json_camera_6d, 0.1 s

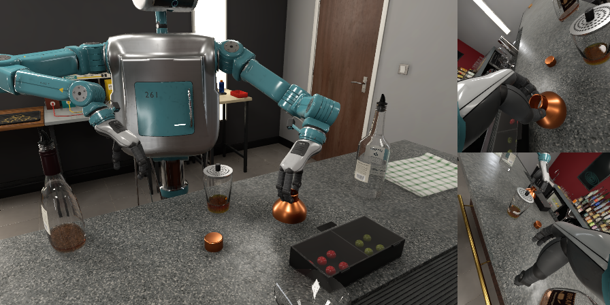R -268 44 867, 1 93 37, 86 18 -47, 85, tips 15 -3 125, 21 97 126, 4 96 126. L 155 103 803, 0 93 37, 63 -29 72, 29, tips 15 -24 124, 22 -68 125, 3 -66 125. Base. Camera 496, 0 -93 -37
{"right": {"position": [-0.268, 0.044, 0.867], "rotation": [0.504, -0.321, 0.802, 0.864, 0.181, -0.470], "gripper": 0.085, "thumb": [0.015, -0.003, 0.125], "index": [0.021, 0.097, 0.126], "middle": [0.004, 0.096, 0.126]}, "left": {"position": [0.155, 0.103, 0.803], "rotation": [-0.777, -0.234, 0.584, 0.629, -0.290, 0.721], "gripper": 0.029, "thumb": [0.015, -0.024, 0.124], "index": [0.022, -0.068, 0.125], "middle": [0.003, -0.066, 0.125]}, "base": [0.000, 0.000, 0.000]}

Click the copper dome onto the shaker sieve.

{"right": {"position": [-0.272, 0.046, 0.868], "rotation": [0.505, -0.322, 0.801, 0.863, 0.187, -0.469], "gripper": 0.085, "thumb": [0.015, -0.003, 0.125], "index": [0.021, 0.097, 0.126], "middle": [0.004, 0.096, 0.126]}, "left": {"position": [0.129, 0.061, 0.797], "rotation": [-0.777, -0.235, 0.584, 0.629, -0.290, 0.721], "gripper": 0.013, "thumb": [0.020, -0.065, 0.106], "index": [0.020, -0.041, 0.114], "middle": [0.004, -0.052, 0.119]}, "base": [0.000, 0.000, 0.000]}
